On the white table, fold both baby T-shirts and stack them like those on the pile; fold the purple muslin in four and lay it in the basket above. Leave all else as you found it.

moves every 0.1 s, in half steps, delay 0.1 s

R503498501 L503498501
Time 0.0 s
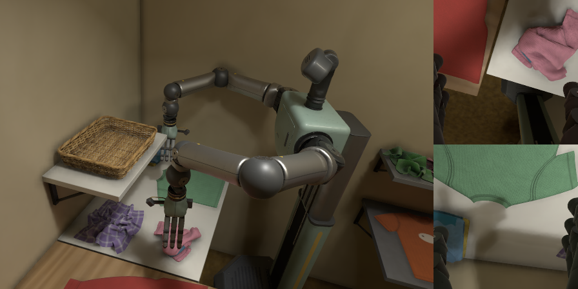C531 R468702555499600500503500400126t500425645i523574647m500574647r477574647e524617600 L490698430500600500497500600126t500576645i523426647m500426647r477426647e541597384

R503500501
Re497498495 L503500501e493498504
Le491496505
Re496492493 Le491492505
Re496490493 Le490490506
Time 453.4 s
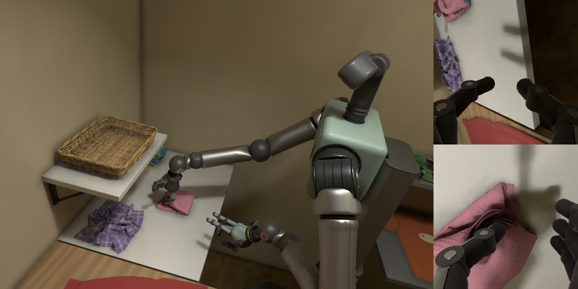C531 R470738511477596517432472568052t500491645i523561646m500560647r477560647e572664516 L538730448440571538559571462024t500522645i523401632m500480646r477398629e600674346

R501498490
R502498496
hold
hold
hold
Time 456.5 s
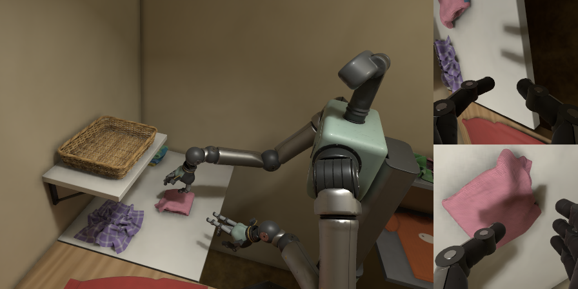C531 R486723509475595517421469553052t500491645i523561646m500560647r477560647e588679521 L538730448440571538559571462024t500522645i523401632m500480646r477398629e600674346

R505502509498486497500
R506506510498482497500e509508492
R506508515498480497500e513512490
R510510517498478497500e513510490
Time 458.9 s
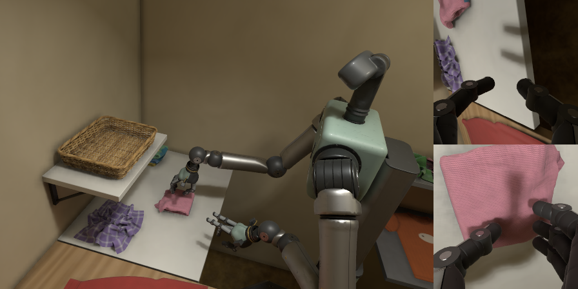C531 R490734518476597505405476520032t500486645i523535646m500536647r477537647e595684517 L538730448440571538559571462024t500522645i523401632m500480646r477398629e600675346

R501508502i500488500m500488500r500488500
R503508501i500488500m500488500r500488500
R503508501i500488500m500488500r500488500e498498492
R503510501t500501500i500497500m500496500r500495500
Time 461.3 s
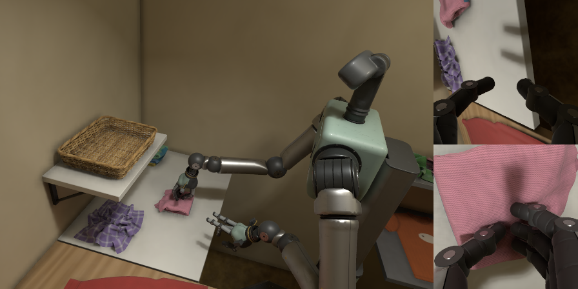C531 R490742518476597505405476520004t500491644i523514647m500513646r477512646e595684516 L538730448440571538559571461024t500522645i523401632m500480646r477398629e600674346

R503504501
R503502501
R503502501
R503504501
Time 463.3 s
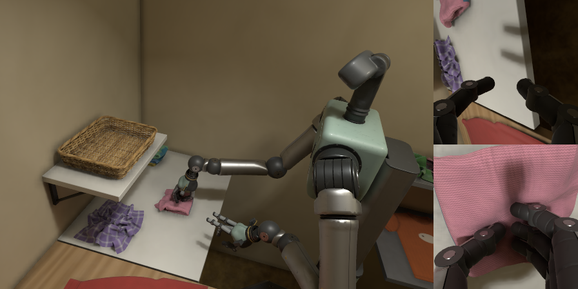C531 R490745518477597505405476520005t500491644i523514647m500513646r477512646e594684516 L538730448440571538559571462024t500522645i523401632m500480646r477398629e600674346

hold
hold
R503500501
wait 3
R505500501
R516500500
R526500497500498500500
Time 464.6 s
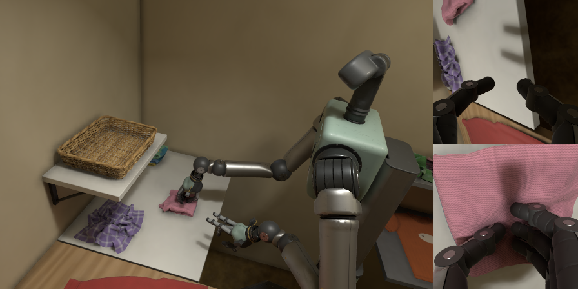C531 R496746517476597505405476518004t500491644i523514647m500513646r477512647e600687516 L538730448440571538559571462024t500522645i523401632m500480646r477398629e600674346

R530500496500498500500
R530502496500498500500
R530502496500496500500
R530500496
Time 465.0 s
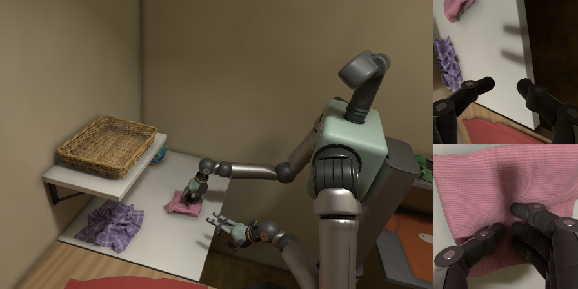C531 R502746516476597504404476517004t500491644i523514647m500513646r477512647e607690516 L538730448440571538559571462024t500522645i523401632m500480646r477398629e600674346

R530500496
R529502495500498500500
R529502495
R530500496499498498500
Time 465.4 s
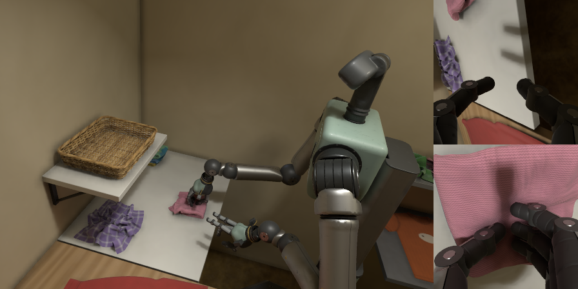C531 R508746515476597504404475515004t500491644i523514647m500513646r477512647e613692516 L538730448440571538559571461024t500522645i523401632m500480646r477398629e600674346

R531502498499498498500
R530502496500498500500
R530500496500496500500
R530502496
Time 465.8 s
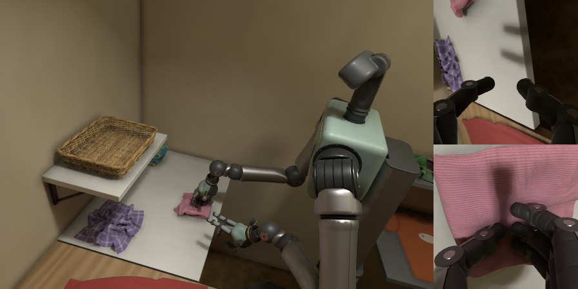C531 R514746514476597504404476513004t500491644i523514647m500513646r477512647e618694516 L538730448440571538559571461024t500522645i523401632m500480646r477398629e600674346

R530502496500498500500
R532502495500498500500
R532500495
R530502496500498500500
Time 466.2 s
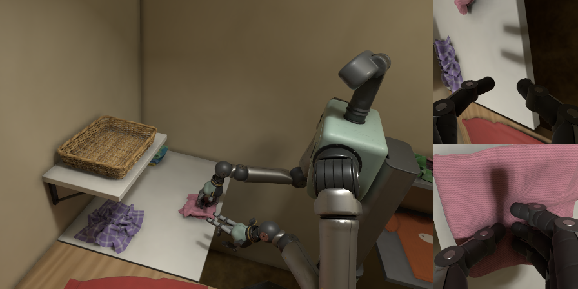C531 R521746513476597503404476511004t500491644i523514647m500513646r477512647e624695516 L538730448440571538559571462024t500522645i523401632m500480646r477398629e600674346

R529502497500496500500
R529502495
R529502495
R530502496500498500500
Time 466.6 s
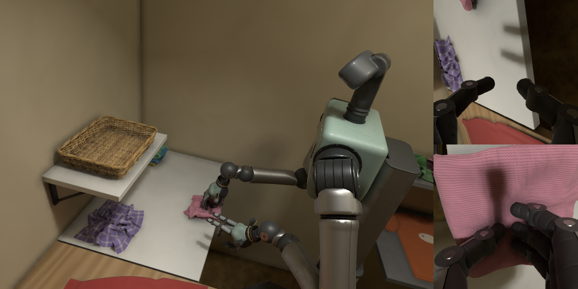C531 R526746512476597503404475510004t500491644i523514647m500513646r477512647e630696516 L538730448440571538559571462024t500522645i523401632m500480646r477398629e600674346

R530502496
R529502497499498498500
hold
hold
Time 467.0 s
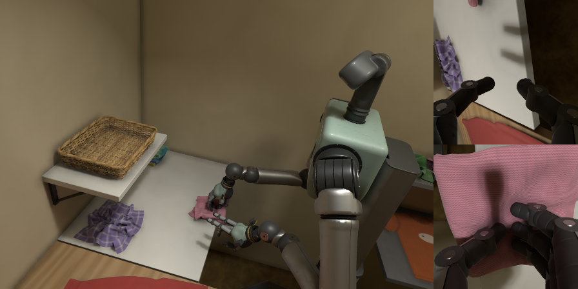C531 R532746511476597502403476508004t500491644i523514647m500513646r477512647e636697517 L538730448440571538559571461024t500522645i523401632m500480646r477398629e600674346

hold
hold
hold
R504500500
R506502499
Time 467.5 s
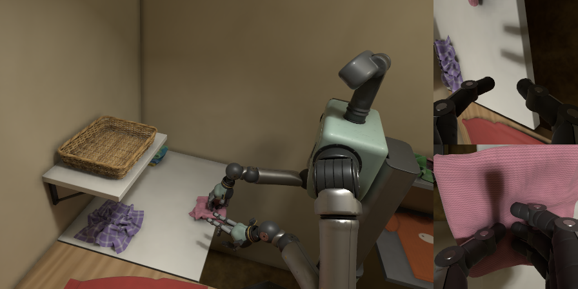C531 R532746511476597502403476508004t500491644i523514647m500513646r477512647e636697516 L538730448440571538559571461024t500522645i523401632m500480646r477398629e600675346

R509502499
R509502499
R509502499
hold
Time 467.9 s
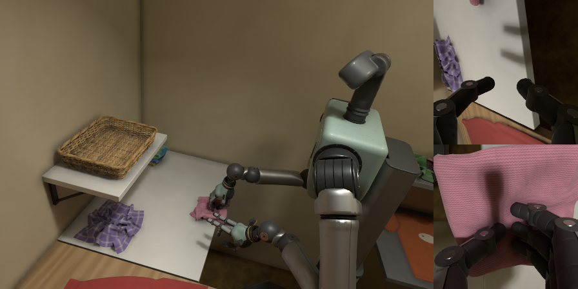C531 R533746511476597502403476508004t500491644i523514647m500513646r477512647e637697517 L538730448440571538559571462024t500522645i523401632m500480646r477398629e600674346

hold
hold
hold
R504482500
R506466499
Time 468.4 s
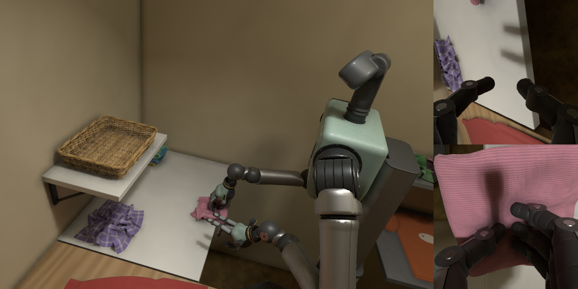C531 R534746510476597502403476508004t500491644i523514647m500513646r477512647e638697517 L538730448440571538559571461024t500522645i523401632m500480646r477398629e600675346

R506460499
R509460499
R507474500t500496501i500498500m500499500
R503492501
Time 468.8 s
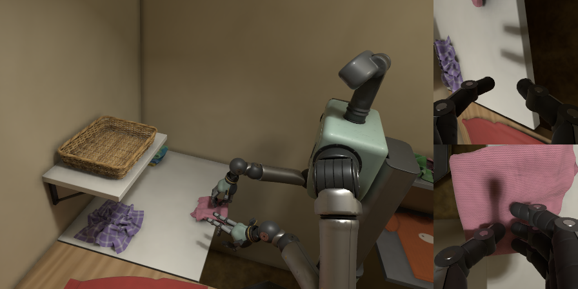C531 R535738510476597502403476508005t500491644i523514647m500513646r477512647e638697517 L538730448440571538559571461024t500522645i523401632m500480646r477398629e600675346

hold
hold
hold
R518498499500498512500t500497500i500502500m500502500r500502500
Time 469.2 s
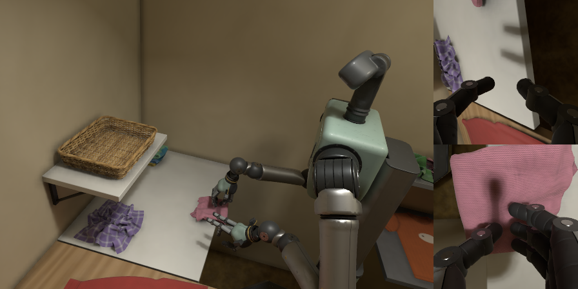C531 R535738510476597502403476508007t500487645i523512647m500512646r477512647e638697517 L538730448440571538559571461024t500522645i523401632m500480646r477398629e600675346

R530498496501496522500t500493500i500505500m500505500r500505500
R539498496502494527500t500490500i500509500m500508500r500508500
R536496498501494525500t500489500i500511500m500511500r500511500
R535498496501494525500t500488500i500512500m500512500r500512500
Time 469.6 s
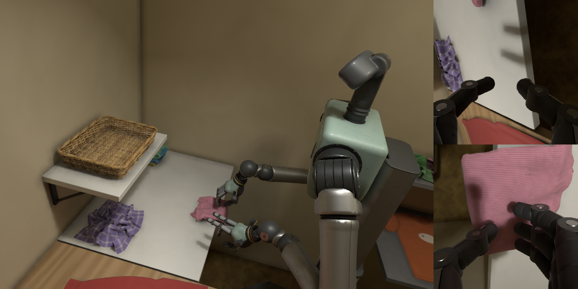C531 R541738509462592502408462505020t500481645i523518647m500518646r477518647e650696521 L539730448440571538559571462024t500522645i523401632m500480646r477398629e600674346

R534498494502494527500t500488500i500512500m500512500r500512500
R535498496502494527500t500487500i500512500m500512500r500512500
R535500496499494526500t500487500i500512500m500512500r500512500e565472536
R530508496501498525500t500488500i500510500m500511500r500511500e558474520
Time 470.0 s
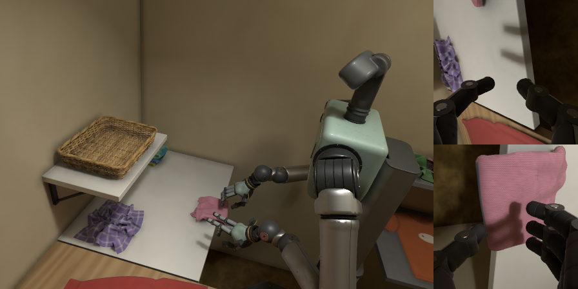C531 R547737508445583501417445501047t500467645i523532647m500532646r477532647e665691532 L538730448440571538559571461024t500522645i523401632m500480646r477398629e600674346

R524518498501502522500i500507500m500507500r500507500e545478513
R521522497501504522500e538482506
R521524497501506522500e537484500
R521522500501506522500e532486495
